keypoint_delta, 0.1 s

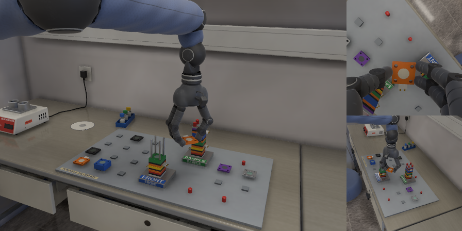R 60 377 833, 1 100 0, -93 1 -36, 40, tips 0 -33 177, 15 30 178, -15 30 178. Base. Camera 552, 1 34 94, 100 -2 0

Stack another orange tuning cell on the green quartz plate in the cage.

R469483504480500503518499494t500506499i500496499m500496499 B500500500
